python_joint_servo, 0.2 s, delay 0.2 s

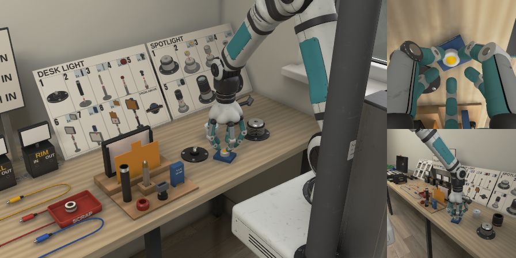R joints 5 21 117 0 43 -132, 522 -40 54, -1 0 -100, -61 79 1, 41, tips 0 -29 147, 27 -9 147, 17 23 147, -17 23 146, -27 -9 147. Torso joints 557. Base. Camera -424 683 753, 74 -47 -48, -55 -84 -2
arm.servo_j([0.087, 0.368, 2.034, -0.002, 0.748, -2.309])
arm.gripper.move(0.041)
arm.move_thumb(0.000, -0.029, 0.147)
arm.move_index(0.027, -0.009, 0.147)
arm.move_middle(0.017, 0.023, 0.147)
arm.move_ring(-0.017, 0.023, 0.146)
arm.move_little(-0.027, -0.009, 0.147)
torso.move(0.557)
base.move(0.000, 0.000, 0.000)

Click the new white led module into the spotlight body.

arm.servo_j([0.085, 0.386, 2.040, -0.003, 0.721, -2.306])
arm.move_index(0.028, -0.009, 0.147)
arm.move_ring(-0.017, 0.024, 0.147)
